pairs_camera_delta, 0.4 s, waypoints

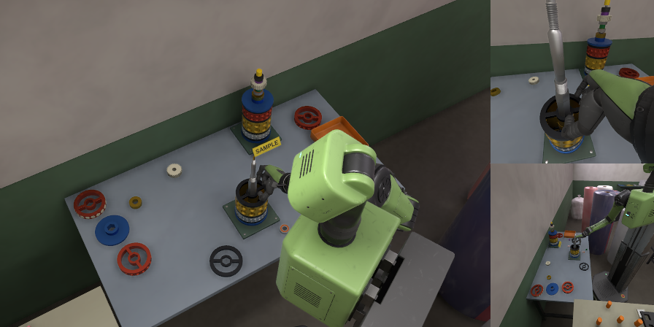R 41 79 1693, -55 53 65, -8 -81 58, 27, tips 17 18 106, 16 75 108, 6 44 74, -10 40 66. Base. Camera 1590, 2 -58 -81

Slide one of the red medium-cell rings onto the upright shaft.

position x=+33 y=-8 z=-6 rotation rx=+0.0 ry=-0.7 rz=-1.0 grip=-1 thumb thumb_x=+0 thumb_y=+0 thumb_z=+0 index index_x=+0 index_y=+0 index_z=+0 middle middle_x=+0 middle_y=+0 middle_z=+0 ring ring_x=+0 ring_y=+0 ring_z=+0 | base forward=+0 left=+0 turn_left=+0.0
